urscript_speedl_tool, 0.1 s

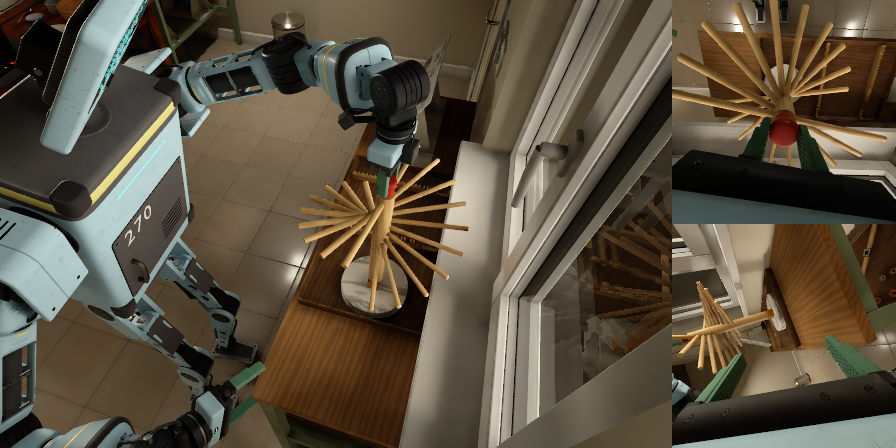R -172 857 268, 63 37 68, -25 93 -28, 110. L 96 582 566, 0 100 0, 48 0 88, 36. Base. Camera 1815, -1 78 62, 100 1 0

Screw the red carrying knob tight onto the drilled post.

speedl(in_tool([0.000, 0.000, 0.000, 0.00, 0.00, 0.00]), a=5) # right
rq_move(0) # right
speedl(in_tool([0.000, 0.000, 0.000, 0.00, 0.00, -2.07]), a=5) # left
rq_move(148) # left
set_base([0.000, 0.000, 0.00])
